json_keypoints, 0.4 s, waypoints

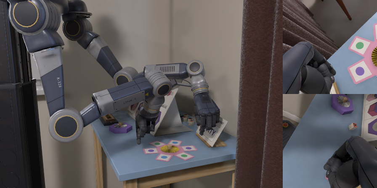R 348 -53 44, -12 -19 -98, -22 96 -16, 0, tips 21 44 80, 17 48 125, 6 43 74, -10 40 66, -22 39 60. L 575 -21 67, 1 9 -100, -17 98 8, 0, tips 22 -45 81, 17 -49 125, 6 -44 75, -10 -40 67, -22 -38 62. Base. Camera 369 -886 369, -1 98 -18, 100 1 -2
{"right": {"points": [362.3, -30.3, 161.2, 350.1, -62.2, 45.8, 345.8, -42.9, 42.6], "thumb": [20.7, 44.4, 80.3], "index": [17.1, 48.2, 124.7], "middle": [6.0, 43.3, 74.2], "ring": [-10.3, 39.9, 65.7], "little": [-22.2, 39.1, 59.6]}, "left": {"points": [574.4, -31.2, 186.2, 573.3, -11.0, 67.5, 576.8, -30.6, 65.8], "thumb": [21.9, -45.0, 81.0], "index": [17.1, -49.5, 124.7], "middle": [6.0, -43.8, 75.0], "ring": [-10.0, -40.2, 66.8], "little": [-22.0, -38.0, 61.8]}, "base": [0.0, 0.0, 0.000]}

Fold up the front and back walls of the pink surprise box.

{"right": {"points": [368.3, -30.1, 137.2, 356.1, -62.1, 21.8, 351.8, -42.9, 18.6], "thumb": [20.6, 44.4, 79.9], "index": [16.9, 48.1, 124.8], "middle": [6.2, 44.0, 74.9], "ring": [-10.3, 39.9, 65.6]}, "left": {"points": [568.5, -33.3, 146.2, 567.3, -13.1, 27.5, 570.8, -32.7, 25.8], "thumb": [21.3, -44.1, 80.7], "index": [17.6, -47.8, 124.3], "middle": [6.0, -43.7, 74.6], "ring": [-10.0, -40.2, 66.6], "little": [-22.0, -38.4, 60.0]}, "base": [-0.3, 0.1, 0.000]}
